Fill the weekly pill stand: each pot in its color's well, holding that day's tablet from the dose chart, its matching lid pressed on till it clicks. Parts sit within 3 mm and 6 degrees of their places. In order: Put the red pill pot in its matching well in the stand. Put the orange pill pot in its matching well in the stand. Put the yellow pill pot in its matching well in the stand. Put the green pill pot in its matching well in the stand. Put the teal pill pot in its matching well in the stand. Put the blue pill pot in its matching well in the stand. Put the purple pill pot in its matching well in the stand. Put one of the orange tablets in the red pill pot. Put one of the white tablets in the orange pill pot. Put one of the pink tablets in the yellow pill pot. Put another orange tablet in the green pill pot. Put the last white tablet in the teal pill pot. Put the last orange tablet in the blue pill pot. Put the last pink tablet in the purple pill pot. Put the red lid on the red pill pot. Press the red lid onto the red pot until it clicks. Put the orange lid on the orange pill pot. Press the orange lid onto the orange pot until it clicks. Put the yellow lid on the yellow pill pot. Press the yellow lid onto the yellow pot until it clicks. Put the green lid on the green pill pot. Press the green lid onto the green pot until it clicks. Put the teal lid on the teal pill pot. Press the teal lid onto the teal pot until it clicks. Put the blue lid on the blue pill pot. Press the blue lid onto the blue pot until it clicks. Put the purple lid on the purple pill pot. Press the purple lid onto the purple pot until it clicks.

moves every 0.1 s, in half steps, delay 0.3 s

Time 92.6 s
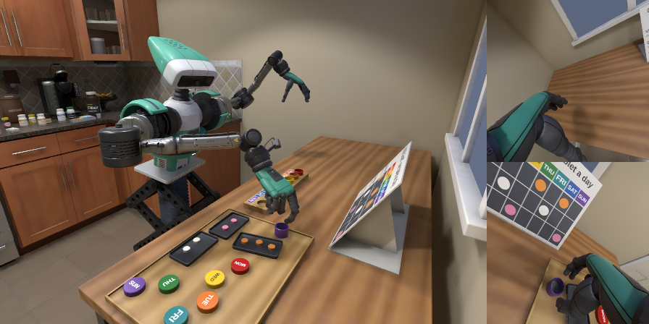C520 R527596411500600501572501431045t515517624i524577625m506577625r490540566l479539560e426544407 L565538584500600500400500501096t515512623i521394624m504394625r487393622l472396602e501541639

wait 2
R507514503
R510530505
R508536502
R502530499t500503500i500498500m500498500
R498522501t500508500i500492500m500492500
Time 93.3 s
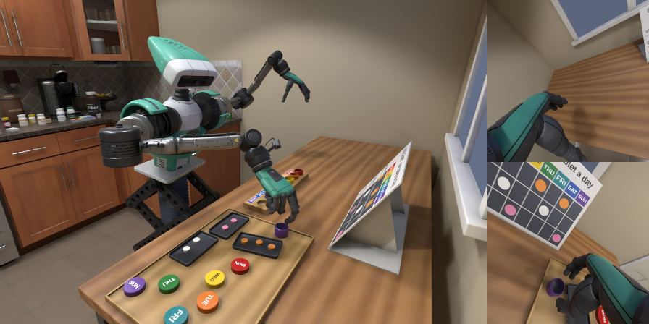C520 R528597412500600500572500431045t515517624i524577625m506577625r490540566l479539560e426545407 L565538584500600500400500501096t515512623i521394624m504394625r487393622l472396602e501541639

R498514501t500512500i500489500m500489500
R500506500t500501500i500501500m500500501
R500504500t500505499i500501500m500500499r500500499l500500499
Rt501511497i499499499m500497498r500500497l501500497
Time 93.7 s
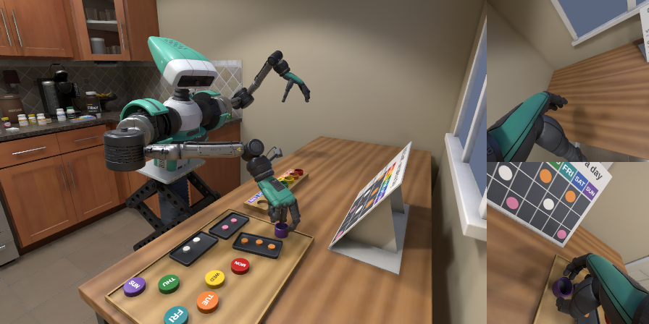C520 R529604412500600500572501431036t515522624i524572625m506572625r490540566l479539560e428547408 L565538584500600500400500501096t515512623i521394624m504394625r487393622l472396602e501541639

Rt501513497i499495499m500494498
R498496501m500493498r500500497l501500497
R498472504t500512498i499493499m500491498r500500497l501500497
R496446512499502498500
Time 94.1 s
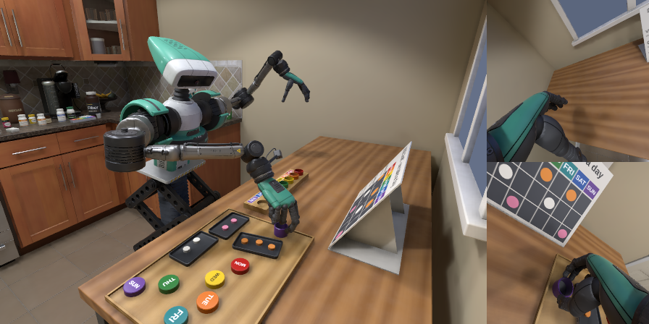C520 R529604412500600500572500431034t515523624i524572625m506573625r490540565l479539559e428547408 L565538584500600500400500501096t515512623i521394624m504394625r487393622l472396602e501541639

R485444545499504498500m500492498r500500497l500500498
R473456578500506500500t501513497i500495499r500500497l500500498
R466478597499506503500e515484505
R466494604499506503500r499501498l500501498e523484507
